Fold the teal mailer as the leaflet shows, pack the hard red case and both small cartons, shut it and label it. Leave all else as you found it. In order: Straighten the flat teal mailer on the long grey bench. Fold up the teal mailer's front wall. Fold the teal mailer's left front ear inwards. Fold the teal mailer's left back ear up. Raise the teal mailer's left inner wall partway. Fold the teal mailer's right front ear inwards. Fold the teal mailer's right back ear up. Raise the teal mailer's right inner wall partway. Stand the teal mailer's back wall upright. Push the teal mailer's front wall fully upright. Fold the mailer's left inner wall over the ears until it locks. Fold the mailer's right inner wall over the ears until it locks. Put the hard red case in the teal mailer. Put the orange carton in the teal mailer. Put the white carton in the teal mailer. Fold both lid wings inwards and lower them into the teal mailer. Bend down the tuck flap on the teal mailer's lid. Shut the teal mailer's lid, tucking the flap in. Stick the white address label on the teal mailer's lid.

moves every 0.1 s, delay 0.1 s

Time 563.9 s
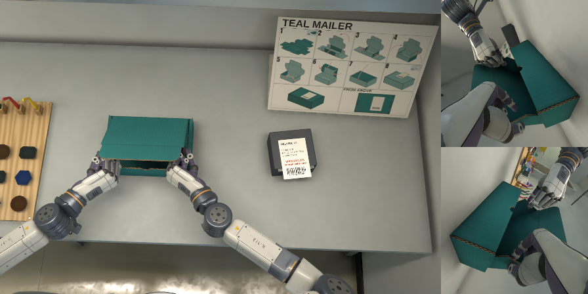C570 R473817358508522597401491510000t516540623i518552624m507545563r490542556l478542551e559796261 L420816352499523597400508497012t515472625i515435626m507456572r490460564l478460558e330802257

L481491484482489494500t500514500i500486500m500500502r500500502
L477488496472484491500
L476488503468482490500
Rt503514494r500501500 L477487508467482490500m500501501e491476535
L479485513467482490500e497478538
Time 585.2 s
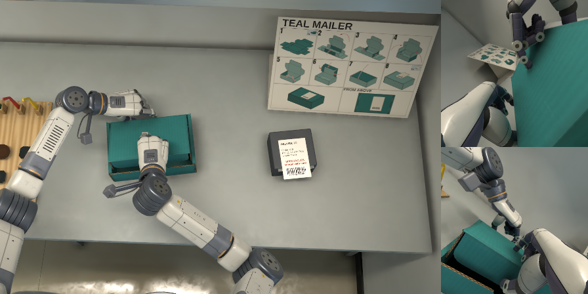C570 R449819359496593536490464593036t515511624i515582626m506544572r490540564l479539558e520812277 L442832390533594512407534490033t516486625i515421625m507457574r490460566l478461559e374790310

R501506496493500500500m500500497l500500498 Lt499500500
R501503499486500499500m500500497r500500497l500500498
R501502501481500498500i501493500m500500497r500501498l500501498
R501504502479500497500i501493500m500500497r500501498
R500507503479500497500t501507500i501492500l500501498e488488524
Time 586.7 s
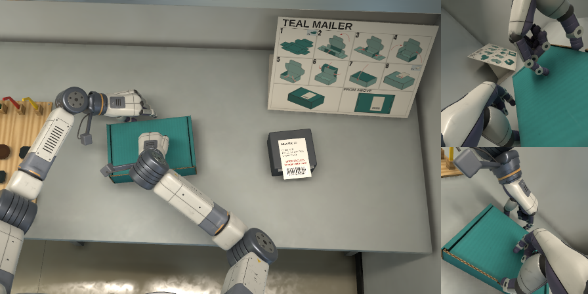C570 R450824357500600498490502599035t515512625i515579625m506543574r490541563l478540557e516806290 L442832389533594512407534490032t516486625i515421625m507457574r490460566l478461559e374790310

Ri500511500r500500502l500500502
Rr500500502
Ri500510500 L500502502
Rr500499501l501499501
Ri500510500 L500502502
L500501502
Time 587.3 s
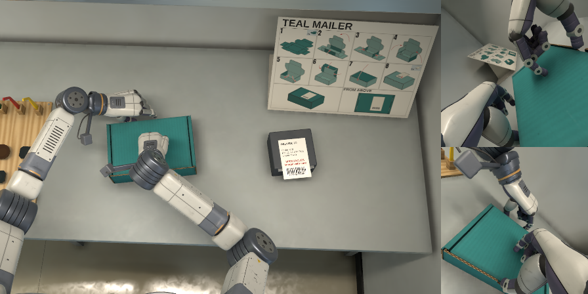C570 R450824357500600498489502599037t515511625i515582625m506543574r490540566l479539560e516806289 L441832390533594512407534490032t516486625i515421625m507457574r490460566l478461559e374790310

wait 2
R501497502 L499498505
R501487502 L499491509
R500472502i500503500 L499472510
R502463499t500506500i500496500e502485517 L499456505500499501500t499494500i500506500
R518471494506499502500t500512500i500489500e523491502 L493452494498496503500t499497500i500503500
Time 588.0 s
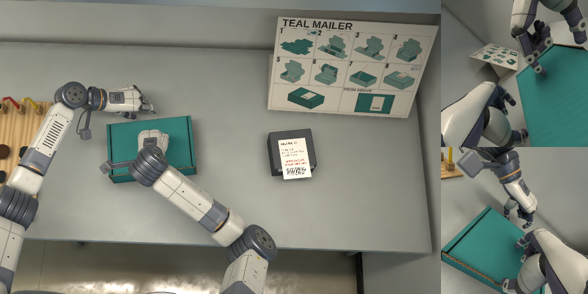C570 R450819357500600497490503599041t515511625i515591625m506543574r490540566l479539560e515804292 L441828392533594512407534490032t516486625i515421625m507457574r490460566l478461559e374787312

R537487490511499504500i500489500e546501480 L485460485496493506500t500487498i501513498m500500498r500499498l501500499
R551499487514499505500t500509500i500489500 L477473475494489510500t500496500i500505500m499500500r500499500l501500501
R556501486516498505500t500503500i500488500 L472481469492486513500t500496500r500500501
R555501486517498505500i500488500 L469487466491484515500i500499501m500500501r500500501l500500501e456491486
R555501485517498506500t500503500i500494500 L468487467491484514500t501487497i501513497m500500498r500500499l500500498
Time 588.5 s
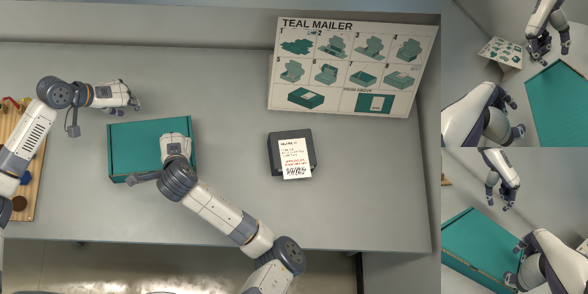C570 R467812354494599514488485598021t515524625i515576626m506543574r490540566l479539560e536804281 L433810384519598509405521475019t515477624i515429625m506457574r490460566l479461559e358785309

R554501486516498506500t500501500 L474489473493487512500t500498500i500502500m500499500r499500500l500501500
R556501487516498505500t501507498i501494498m500500499r500500499l500501499 L481492480494490509500t501490498i501509498m500500499r500500499l500500499
R556501487517498505500t500501500i500498500m499500500r500500501l500501500 L490496489t499506502i499494502m500500502r500500501l500500501
R555502487517498506500t500506499i500493499m500500499r500500499l500500499 L496499496498498502500t500504501i499496501m500500501
R553502486517498506500t500510498i501489498m500500497r500500497l500500497
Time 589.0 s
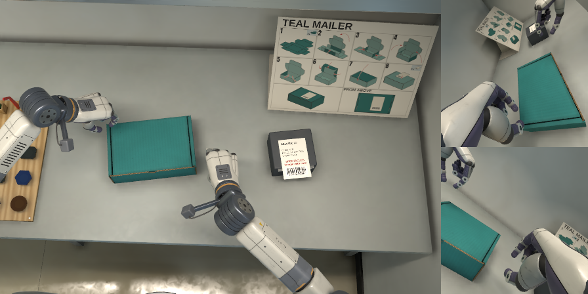C570 R496812347484588544488454588012t515528624i516567625m506543574r490540566l479539559e567791243 L420806372500600500411500455011t515471624i516434625m506457574r490460566l479461559e345780305

R553502487517498505500t500499500i500501500m500500501r499500500l500499500
R553502487517497505500r500500501l500500501 Lt500501500
R555503487516498505500m500500502
R556504487516498506500
R556504487517498506500i499501500
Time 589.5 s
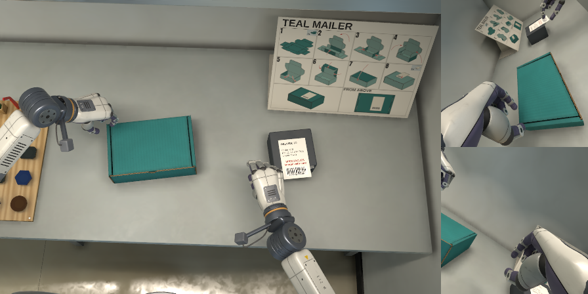C570 R520811342475573563489433573012t515528624i516566625m506543574r490540566l479539559e569785220 L420806372500600500411500455017t515475624i515431625m506457574r490460566l479461560e345780305

R555503487517498506500t500499500
R553506488516499505500
R546517491514499505500e478525498
R536529496512499504500e479528510
R520533501e483524515
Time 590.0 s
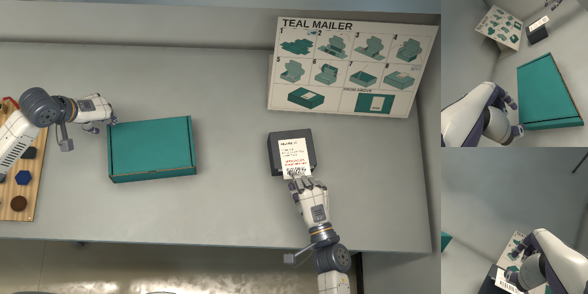C570 R546814337467551579494415552014t515526624i515567625m506543574r490540566l479539559e558794208 L420806372500600500411500455017t515475624i515431625m506457574r490460566l479461560e345780305

R507529503e490515513
R499517503500500500500
R499507501
hold
R500500500500500500500
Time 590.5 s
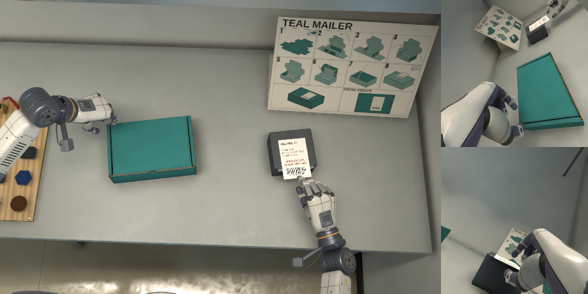C570 R551825337465545582496412547014t515526624i515567625m506543574r490540566l479539559e553801213 L420806372500600500411500455017t515475624i515431625m506457574r490460566l479461560e345780305

hold
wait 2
L500499499
hold
L500499499
hold
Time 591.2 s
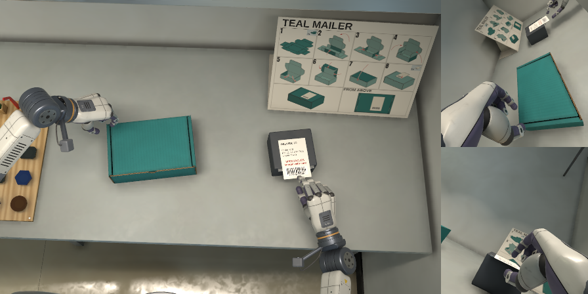C570 R551825338465545582496412547014t515526624i515567625m506543574r490540566l479539559e553801213 L420805371500600500411500455017t515475624i515431625m506457574r490460566l479461560e345780305

hold
R499502508
R498503516
R498502519
R499500516
R499499509
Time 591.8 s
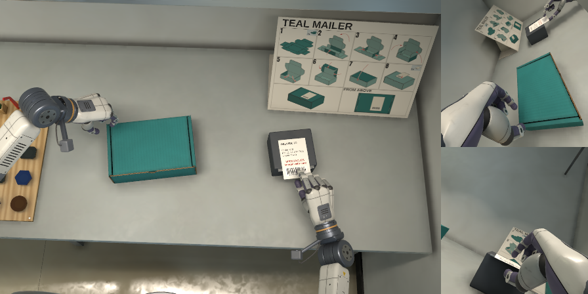C570 R550826344465545582496412547014t515526624i515567625m506543574r490540566l479539559e553803218 L420806372500600500411500455017t515475624i515431625m506457574r490460566l479461560e345780305

R500499504
hold
Rt500504500i500496500
hold
hold
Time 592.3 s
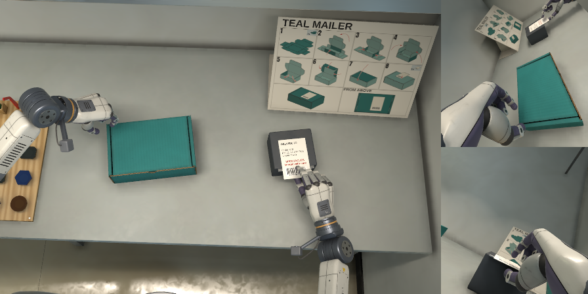C570 R550825345465545582496412547012t515528624i515566625m506543574r490540566l479539559e553803219 L420805372500600500411500455017t515475624i515431625m506457574r490460566l479461560e345780305

Rt500503500i501496500
Rt500503500i501496500
Ri500496500
Rt500503500i500496500
Rt500503500i500496500
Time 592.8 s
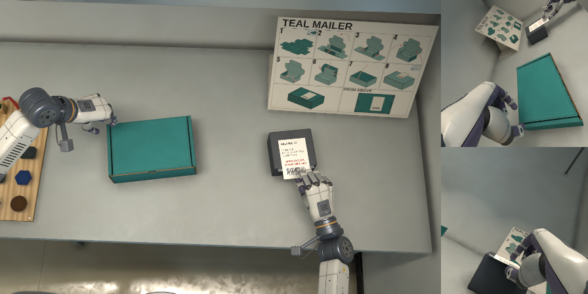C570 R550825345465545582496412547004t515532624i516560625m506543574r490540566l479539559e553803219 L420805371500600500411500455017t515475624i515431625m506457574r490460566l479461560e345780305

Rt499503500i500496500
Rt499503500i500496500
Rt500504500i501496500
Rt500504500i500495500
Rt501500500i500497500
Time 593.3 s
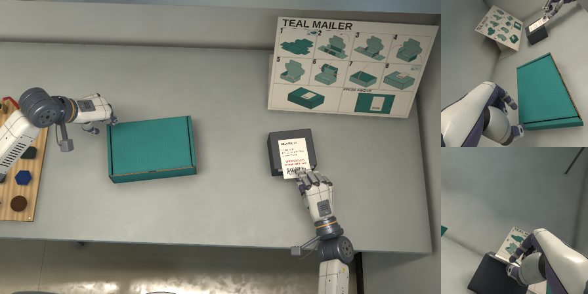C570 R550825345465545582496412547000t515537624i516554626m506543574r490540566l479539559e553803219 L420805371500600500411500455017t515475624i515431625m506457574r490460566l479461560e345780305

Rt501504499i501494498m500500499r500500499l500500499
R500499500t501505498m500500497r500500497l501500497
R500494500t500507498i501495498
R500486500m500500497r500500497
R500475499t500505499m500500497r500500497l500500498
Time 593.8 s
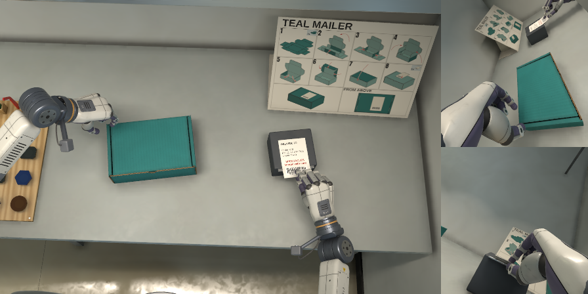C570 R550823345465545582496412547000t515540624i517552625m506543571r490540563l479539557e554802219 L420806372500600500411500455017t515475624i515431625m506457574r490460566l479461560e345780305

R500466499m500500497l500500498
R500459499m500500497r500501498l500501498
R500459500
R499472500
Rm500501499r499501499l500501499
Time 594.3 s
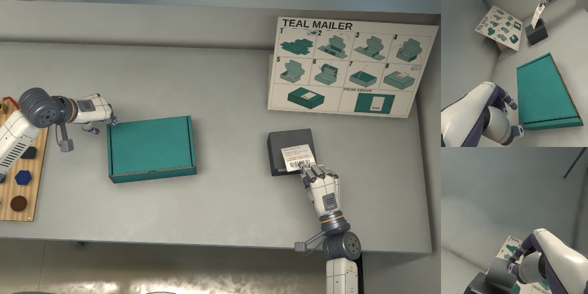C570 R550807345465545582496412547000t515540624i517552625m506543567r491541560l479540554e560795216 L420805371500600500411500455017t515475624i515431625m506457574r490460566l479461560e345780305

R500499500
hold
hold
R490493502
R477486504
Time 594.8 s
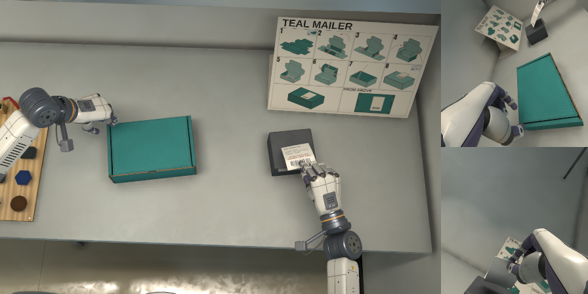C570 R550805345465545582496412547000t515540624i517552625m506544567r490541559l478541554e561794215 L420805371500600500411500455017t515475624i515431625m506457574r490460566l479461560e345780305

R461487507
R452494509
R447499510
R446500510
R446500510500499500500
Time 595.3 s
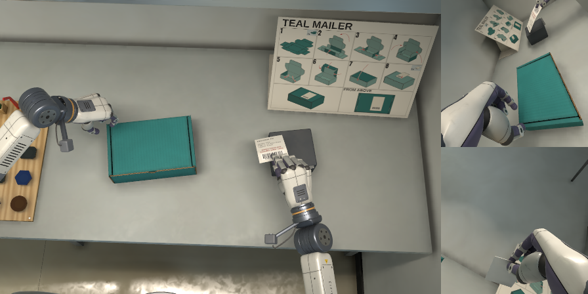C570 R529802349466545582496412547000t515540624i517552625m506544567r490541559l478541554e557799217 L420805372500600500411500455017t515475624i515431625m506457574r490460566l479461560e345780305

R445500510
R445500510
R445500509
R446499509
R446499509
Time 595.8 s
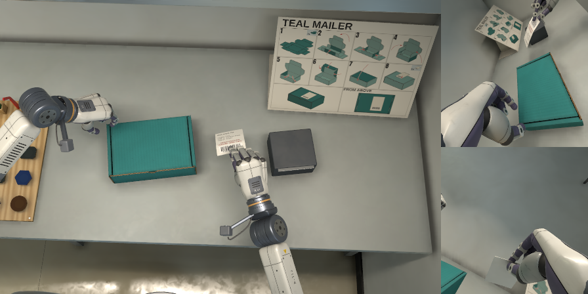C570 R499801354465545582495412547000t515540624i517552625m506544567r490541559l478541554e543812227 L420805372500600500411500455017t515475624i515431625m506457574r490460566l479461560e345780305

R446500510
R446500510500499500500
R446500510
R446500510
R446501510
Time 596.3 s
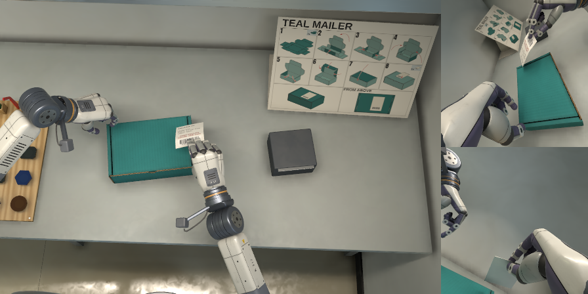C570 R475801358465545582495412547000t515540624i517552625m506544567r490541559l478541554e529820234 L420805372500600500411500455017t515475624i515431625m506457574r490460566l479461560e345780305

R448503509e457510515 L502500500
R459514507 L512504501500498500500
R472525504t502504499 L525508503500496500500
R487534498 L540513504500494500500
R497534492 L549515505500492500500
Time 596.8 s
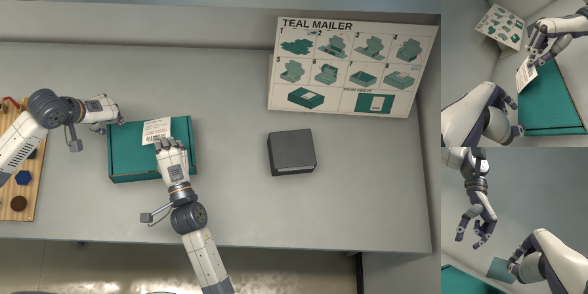C570 R454810362464545582495412547000t516540624i517552625m506544567r490541559l478541554e505825237 L428808373500600500413500451017t515475624i515431625m506457574r490460566l479461560e351782307

R502530489 L553516505500492500500
R502525489 L552515505500492500500
R501520492 L543513505501493500500
R501516495 L531510504501494500500
R500509497 L517506502
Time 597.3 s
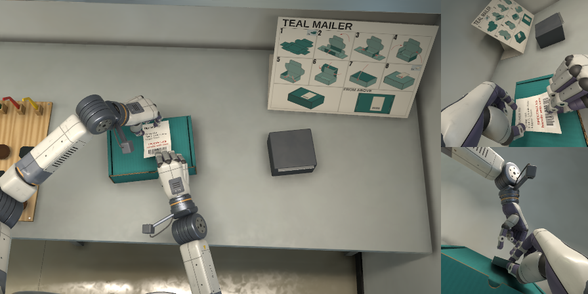C570 R455821357464545582495412547000t516540624i517552625m506544567r490541559l478541554e499825230 L450815375500600500419500441017t515475624i515431625m506457574r490460566l479461560e366785312

hold
hold
hold
hold
L500509495
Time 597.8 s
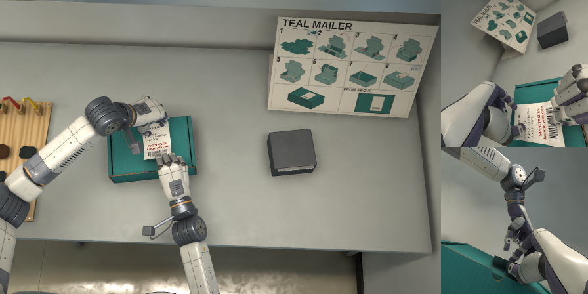C570 R455822357464545582495412547000t516540624i517552625m506544567r490541559l478541554e498825229 L453816375500600500420500440017t515475624i515431625m506457574r490460566l479461560e370785312

R500500500500501500500 L501519491
R500500500500502500500 L501523491
R500500499500503500500 L500519495
L500516499
Rt500504499i500497499 L500514500
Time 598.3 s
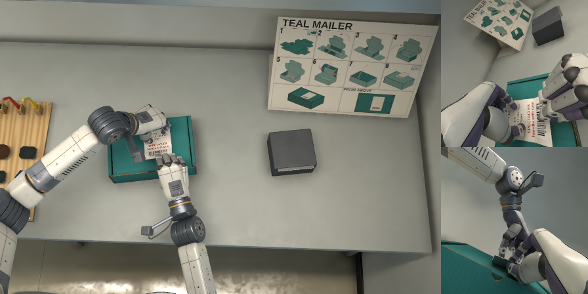C570 R455822357467545583496412547000t515540624i517552625m506544567r490541559l478541554e496824228 L453823372500600500420500440017t515476624i515431625m506457574r490460566l479461560e369789309

Rt500502500i500499500 L500512500
Rt500500499i500501500
Rt501497500i500504500 L499512500
Rt501495500i500506500 Li500497501
Rt501492500i499509500m500499503r500500502l500500502 Lt500498500
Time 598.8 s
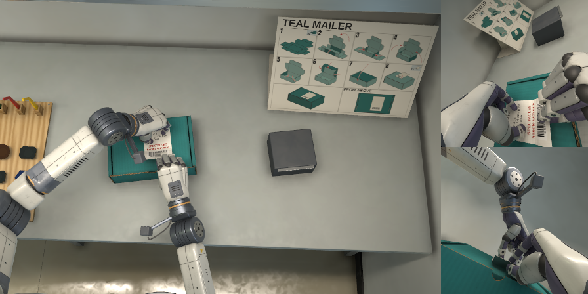C570 R455822357467545583496412547000t515535625i517554625m506544567r490541559l478541554e495824228 L453824372501600501420501440017t515477624i515433625m506457574r490460566l479461560e369789309

Rt501493499i499508500m500498504r500498503 Li500496501
Rt501494499m500499504r500498504l501498503
Rt501494500m500499503l501498503 Li499495501
Rm500500502r500500502 Lt500497500
Rt501494501m500500502r500500502l500500502
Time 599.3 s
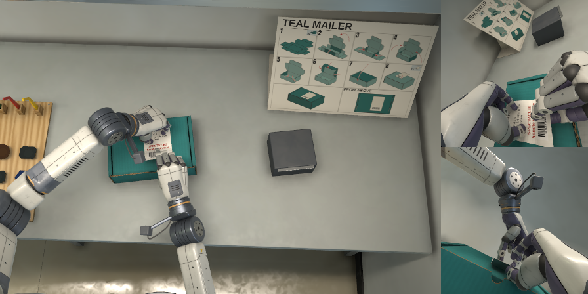C570 R455822357467545583496412547006t515532623i516562625m506543571r490539563l479539557e495824228 L453824372501600501420501440017t515477624i515433625m506457574r490460566l479461560e369789309

R500503501499500500500m500501502l500500502 Lt500497500i499494501
R500502502498500500500t501494501r500501501
R500501503496500500500r500501501
R500499505494500499500m500500501 Li499494502
R500498506490500499500
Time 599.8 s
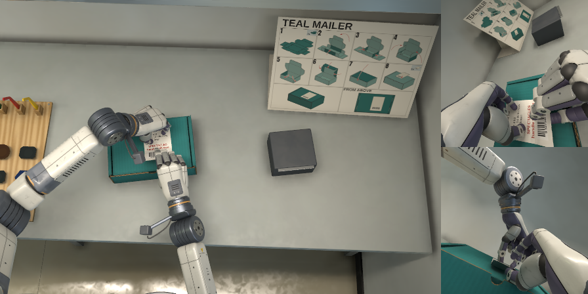C570 R455821357467548581496413549009t515529624i516562625m506544574r490540565l478539559e497825229 L453824372501600501420501440017t515476625i515432625m506457574r490460566l479461560e369789309

R500497508485500498500 Li499493502
R500499508482500498500t501499501
R500500508480500498500t501501501 Li499492501
R500502506481500498500t500504500
R500501505484500498500t500505499 Li499491501
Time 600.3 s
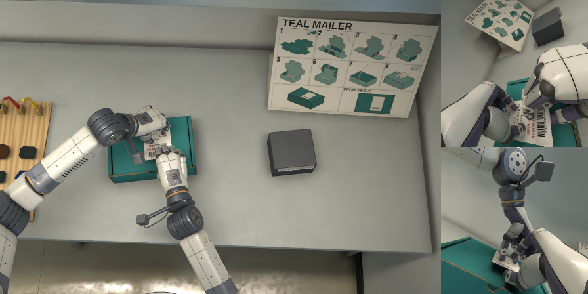C570 R455821359468568566494429571012t516526625i516562625m506543574r490540566l478539559e513824240 L453823372501600501420502440015t515475625i515433626m506457574r490460566l479461560e369790309

R500501501490500499500
R501500498 Li499491501
R502499492t499501500 Li499490501
R503498487 Lt500500499
R504494480e509499485
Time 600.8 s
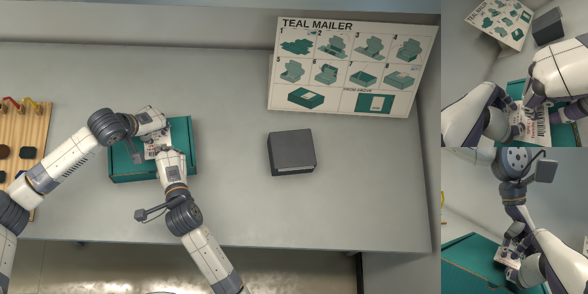C570 R455821356470576557493438578007t515530624i516562625m506543574r490540566l478539559e518822246 L453824372501600501420502440015t515474624i515432625m506457574r490460566l479461560e369790309

R504491477t500501500e510499483 Li499490501
R503492484e507499488 L499512500t500501500
Re502500494 Li499489501
Lt500501501i499489501
R500502502
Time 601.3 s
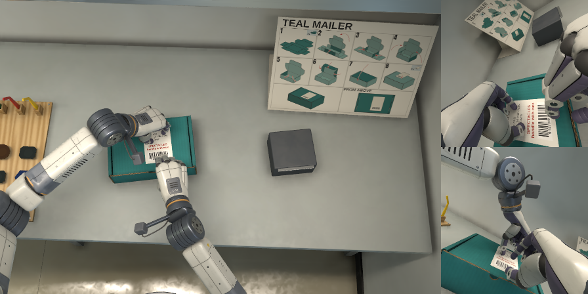C570 R456817348470576557493438578006t515531624i516562625m506543574r490540566l478539559e521822240 L453824372502600501420502440016t515474624i515431625m506456574r490460566l479461560e369790309

Lt500499500i500499500
R506499501499499499500t500487500i499513500 L500507499498501502500t500494499i500507499m500500498r500500498l500500498
R515494499t500475500i499525500 L501498496499503501500t501489497i502512497m500500497r500500497l501500497
R528489499497499498500t500475500i499525500 L502493484499505501500t501487497i502515497m500500497
R538486498495498497500t500483500i500516500 L504491467500508500500t500506501i500496501m500500502r500500502l500500502
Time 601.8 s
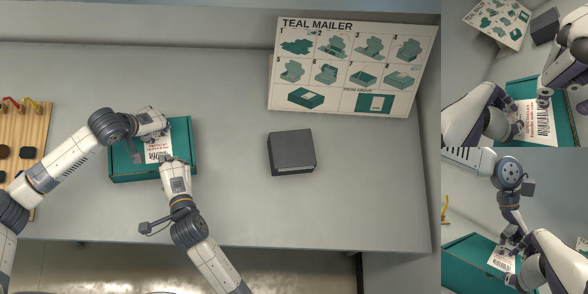C570 R460816348470577556492439579030t515516625i515579626m506543574r490540566l478539559e524821240 L453823371500600500419500442005t516467622i516438623m506457572r490460564l479461557e369790309

R544483500492496494500 L504499462500508500500t499511503i498490503m500500502r500500502l500500502
R546484503489495492500 L503514473r500500502
R546485507487494491500 L502518489m500500501l500500501
R546487508487494491500 L500513498
R542488507488494492500
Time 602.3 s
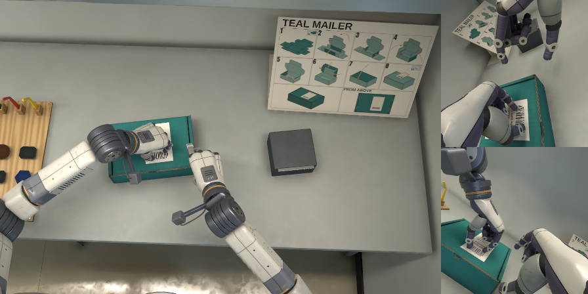C570 R481809348476588541479454586047t515504625i515589625m506543574r490540566l478539559e550807250 L455824359501600501414501448016t515475624i515433625m506457574r490460566l479461559e365793305

R534491506490496493500 L499510499i500498500
R521495504493497496500
R509498502 Li500497500
Li500498501
L499510500499500501500t502502500
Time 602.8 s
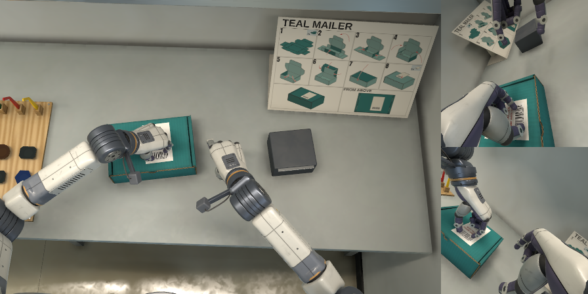C570 R493805349481594529471466590047t515504625i515589625m506543574r490540566l478539559e564791256 L455824359501600501414501448016t514475624i515431625m506457574r490460566l478461560e365793305

Li501498501
R501501502
Li500497501
L499504499i500496501
R500501501 L499493499t501501501
L496478499499499501500t500514500i500482500e495488508
L488462499500498501500t499520500i500478499
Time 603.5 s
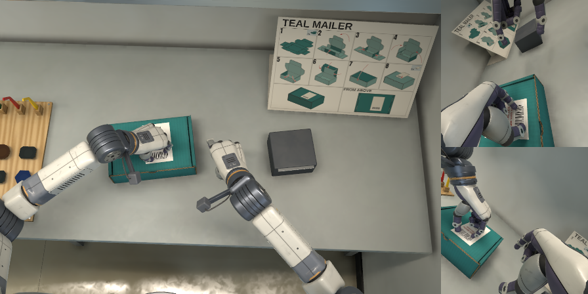C570 R494806350481594529471466590047t515504625i515589625m506543574r490540566l478539559e564791256 L454824359500600500414500448019t516477624i515429626m506457574r490460566l478461560e365793305

L474459496500495500500t499517500i500484500
L459467492500492500500i500494500
L448477490499490500500
L444482490499489500500
L443483490499489500500
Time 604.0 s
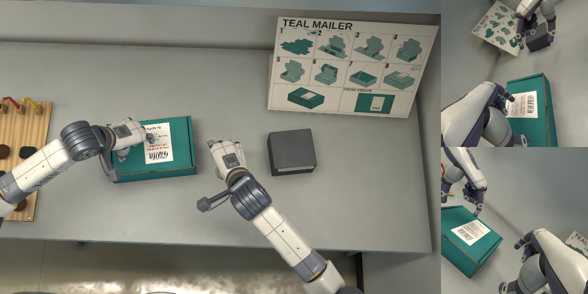C570 R493806350481594529471466590047t515504625i515589625m506543574r490540566l478539559e564791256 L437806356500600500421500439047t515496625i515410626m506457574r490460566l478461560e348786302

L444483489500489500500
L443483489500489501500
L444483489500489500500
L449485491499490500500
L460488493499493500500
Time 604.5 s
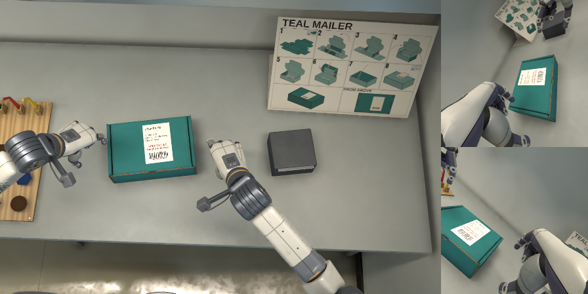C570 R493806350481594529471466590047t515504625i515589625m506543574r490540566l478539559e564791256 L412799351500600501433501426047t515496625i515410626m506457574r490460566l478461560e331781292

L475493495499495501500
L489496498
hold
L500500501
hold
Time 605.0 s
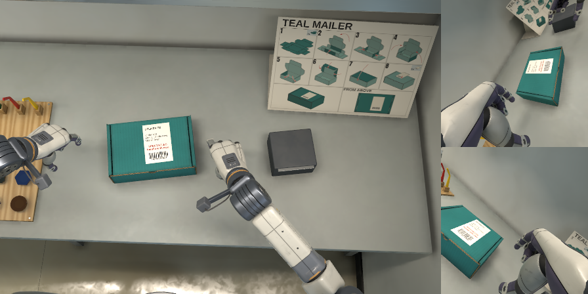C570 R494806350481594529471466590047t515504625i515589625m506543574r490540566l478539559e564791256 L400795349500600500439500421047t515496625i515410626m506457574r490460566l478461560e323777285

hold
hold
hold
hold
hold
